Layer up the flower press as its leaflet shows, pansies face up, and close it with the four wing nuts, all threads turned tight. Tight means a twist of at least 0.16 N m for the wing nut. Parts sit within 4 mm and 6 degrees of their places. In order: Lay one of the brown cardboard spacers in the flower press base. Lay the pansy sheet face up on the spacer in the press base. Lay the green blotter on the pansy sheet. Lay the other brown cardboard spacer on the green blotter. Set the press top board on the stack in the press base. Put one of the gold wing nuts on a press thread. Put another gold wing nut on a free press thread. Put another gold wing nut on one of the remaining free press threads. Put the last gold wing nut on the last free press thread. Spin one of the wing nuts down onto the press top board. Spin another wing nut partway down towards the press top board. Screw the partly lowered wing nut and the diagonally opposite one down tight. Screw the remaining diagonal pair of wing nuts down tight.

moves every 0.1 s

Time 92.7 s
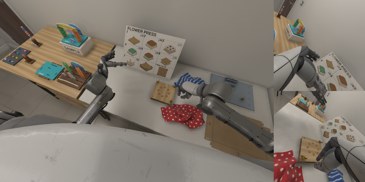C561 R566653326502600506437497578000t516537634i518560637m507547572r489544564e633605234 L471620373577522560563490423104t509510633i525388635m506387635r489387631e408638252

R563458500502501496500t499497500m500500506r500499506
R571468500502501496500i500503499m500500502
R576477500502501496500i500501500m500500502r500500503
R578487501502501496500m500500502
R579493501502501496500
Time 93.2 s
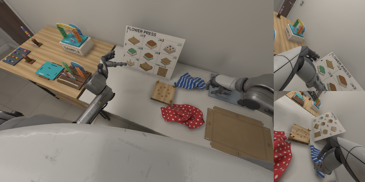C561 R603638327509599510438498578007t516534635i517567636m507547579r489543571e649571225 L471620373577522560563490423104t509510633i525388635m506387635r489387631e408638252

R579499501502501497500m500500502
R579504501501501497500m500500501
R579509501501501497500
R578512502502501496500
R576518502501501496500
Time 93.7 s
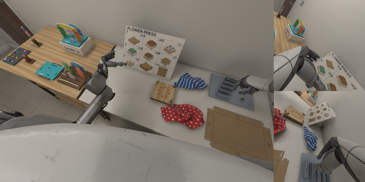C561 R650642328515598513439499580007t516534635i517567636m507547580r489543571e652555224 L471620373576523560563490423104t509510633i525388635m506387635r489387631e408638252

R574523502501501497500
R570531503501501497500
R562537504501500496500
R546539505501500497500
R530538505501501497500
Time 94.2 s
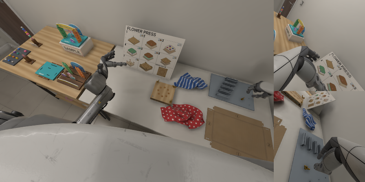C561 R681658330518597516440499580007t516534635i517567636m507547580r489543571e648575235 L470620373576523560563490423104t509510633i525388635m506387635r489387631e407638252

R514530504
R504520503
R499510501
hold
hold
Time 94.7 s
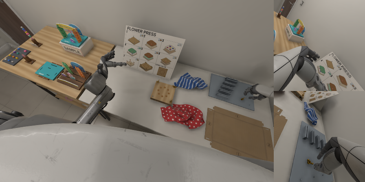C561 R686668331520597516441499581007t516534635i517567636m507547580r489543571e644583242 L470620372576523560563490423104t509510633i525388635m506387635r489387631e407637251

hold
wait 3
R498497499
hold
hold
hold
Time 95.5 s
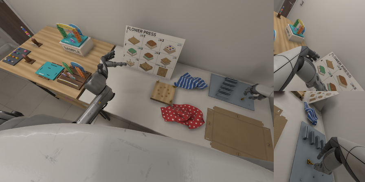C561 R686668331521597516441500581007t516534635i517567636m507547580r489543571e644583242 L470620373576523560563490423104t509510633i525388635m506387635r489387631e407638251

R499501500
R500504500
R500509500500499500500
R500513501
R500514501
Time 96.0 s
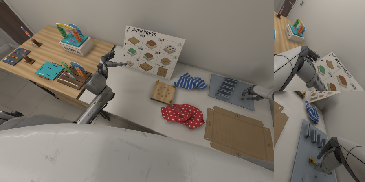C561 R686673332520597516440499580007t516534635i517567636m507547580r489543571e643586246 L470620373576523560563490423104t509510633i525388635m506387635r489387631e407638251

R501512501
R500508500
R499505499t500503500i500498500
Rt501506500i500494500
hold
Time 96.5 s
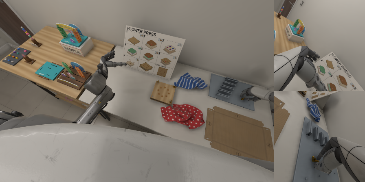C561 R687676332520597516440500580001t516538635i517564636m507547580r489543571e640589250 L470620372576523560563490423104t509510633i525388635m506387635r489387631e407638251

Rt501505500i501494500
Rt501505500i501494500
Rt501505500i501494500
Rt501505500
R498492499t500504498i500495498m500500499
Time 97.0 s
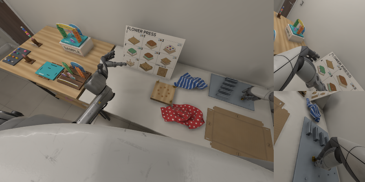C561 R687676332520597516440500580000t517542635i518558636m507547580r489543571e640589250 L471620372576523560563490423104t509510633i525388635m506387635r489387631e407638251

R498483499500499500500t501506497i501493497m500500497r500500497
R493471499500498500500i501495498m500500496
R484461499500497500500t501507498r500500497e515475475
R467454500500496500500i500498499m500500497r500500497e518466468
R449453500500494500500m500500497r500500497e516462467
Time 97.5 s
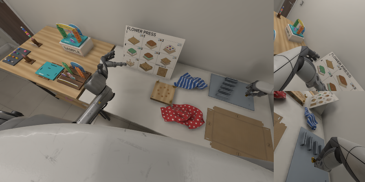C561 R677658333520597516436500577000t517540635i518554635m507547575r489544567e647578238 L470620372577523560563490423104t509510633i525388635m506387635r489387631e407637251

R435458500500494500500e513462473
R428463501500494501500m500500497r500501498
R424470502500494501500
R424474502500494501500
R422477502501494501500
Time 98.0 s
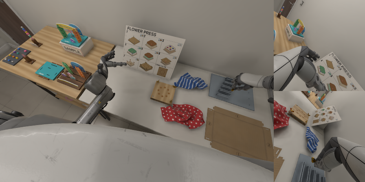C561 R644643334519597518429501570000t517540635i518554635m507547572r489544564e652561228 L471620373576523560563490423104t509510633i525388635m506387635r489387631e408638252

R421480502501494501500
R420483501500494501500
R421486502500494501500
R420489502500494501500
R420492502501494501500
